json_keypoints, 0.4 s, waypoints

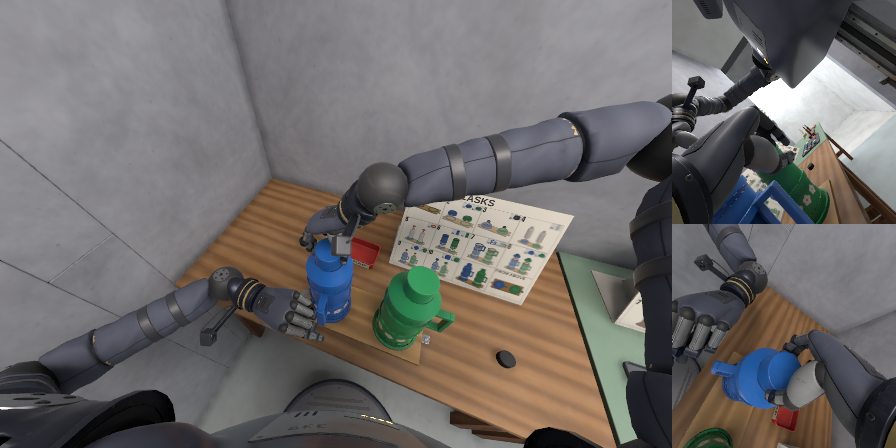R 402 43 1067, -4 -9 -100, 38 92 -10, 55, tips 19 10 124, 23 80 125, 5 79 125, -10 43 56, -22 42 51. L 251 57 996, -15 -80 -57, 36 50 -79, 2, tips 15 -35 125, 16 -59 126, 6 -44 74, -10 -40 66, -21 -39 59. Base. Camera 128 6 1482, 65 5 -76, 7 -100 0
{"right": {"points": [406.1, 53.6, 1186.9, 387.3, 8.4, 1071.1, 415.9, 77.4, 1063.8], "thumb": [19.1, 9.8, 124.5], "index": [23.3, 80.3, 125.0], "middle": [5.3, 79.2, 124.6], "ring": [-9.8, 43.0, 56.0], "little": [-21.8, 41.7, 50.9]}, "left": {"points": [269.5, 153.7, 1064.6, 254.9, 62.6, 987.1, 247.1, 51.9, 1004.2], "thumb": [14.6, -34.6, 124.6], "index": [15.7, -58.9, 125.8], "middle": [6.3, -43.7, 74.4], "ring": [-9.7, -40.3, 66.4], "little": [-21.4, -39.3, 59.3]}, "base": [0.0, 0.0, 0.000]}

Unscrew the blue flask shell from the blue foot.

{"right": {"points": [407.1, 54.4, 1193.2, 390.8, 15.2, 1077.0, 413.7, 70.5, 1070.7], "thumb": [20.4, 53.7, 112.5], "index": [21.9, 57.2, 120.2], "middle": [5.9, 58.3, 118.9], "ring": [-9.9, 43.2, 56.0], "little": [-21.2, 40.8, 51.6]}, "left": {"points": [269.1, 153.5, 1064.7, 254.5, 62.5, 987.0, 246.6, 51.5, 1004.4], "thumb": [14.5, -34.7, 124.6], "index": [15.3, -59.1, 125.9], "middle": [6.2, -43.7, 74.4], "ring": [-9.7, -40.4, 66.5], "little": [-21.2, -39.3, 59.2]}}
